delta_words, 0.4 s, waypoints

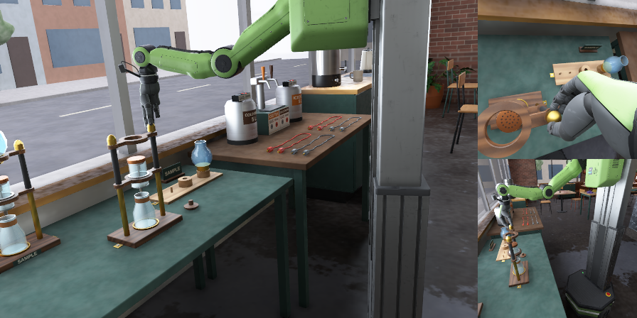R -315 244 1339, 14 85 -52, -23 53 81, 21, tips 15 30 124, 24 63 125, 6 68 125, -10 42 56. Base. Camera 595, -2 28 96, 100 7 0

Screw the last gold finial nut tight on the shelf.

R right 4 down 1 near 1 tipnear 1 cw 50 tipleft 1 close 15t504525490i498489497m500485494r500500500 B500500500
